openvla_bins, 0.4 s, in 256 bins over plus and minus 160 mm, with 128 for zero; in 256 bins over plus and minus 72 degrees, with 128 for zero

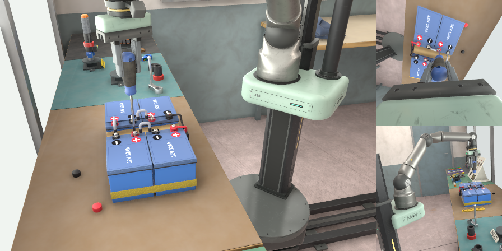R -137 -130 753, 0 87 50, -82 29 -50, 31. Camera 1312, -1 -87 -50

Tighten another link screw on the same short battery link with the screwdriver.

129 131 131 128 81 100 2
